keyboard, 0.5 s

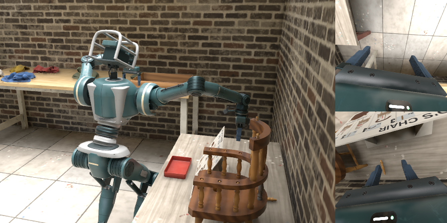R 382 686 1593, -9 98 -15, 18 16 97, 56. L -260 545 2261, 0 100 0, -91 0 41, 110. Base. Camera 965, 0 32 95, 100 0 0

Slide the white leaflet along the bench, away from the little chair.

R> f40 L> f41
